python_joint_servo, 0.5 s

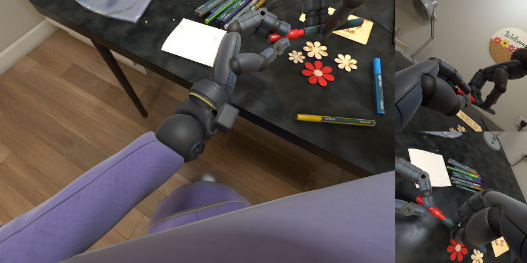R joints 19 40 -26 128 31 -98 42, 394 -249 126, -26 0 -97, 97 0 -26, 7, tips 17 30 106, 26 52 106, 7 52 106. L joints 20 -1 -64 70 32 27 56, 388 -180 116, 5 -100 2, -94 -6 -34, 0, tips 18 -34 105, 26 -48 106, 7 -48 106. Torso joints 345. Camera 208 -14 301, 35 -9 -93, -24 -97 0
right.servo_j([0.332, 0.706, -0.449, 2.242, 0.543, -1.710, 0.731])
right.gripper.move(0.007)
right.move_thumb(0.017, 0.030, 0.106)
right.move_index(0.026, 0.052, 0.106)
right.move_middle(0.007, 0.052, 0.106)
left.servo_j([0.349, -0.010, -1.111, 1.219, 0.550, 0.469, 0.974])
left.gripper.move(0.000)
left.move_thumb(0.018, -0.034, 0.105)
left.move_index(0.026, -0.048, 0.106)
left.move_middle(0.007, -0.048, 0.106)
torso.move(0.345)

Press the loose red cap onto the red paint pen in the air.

right.gripper.move(0.000)
right.move_thumb(0.018, 0.041, 0.102)
right.move_index(0.026, 0.045, 0.103)
right.move_middle(0.007, 0.048, 0.105)
left.servo_j([0.352, -0.034, -1.111, 1.195, 0.548, 0.472, 0.969])
left.move_thumb(0.021, -0.056, 0.094)
left.move_index(0.026, -0.033, 0.097)
left.move_middle(0.007, -0.040, 0.102)
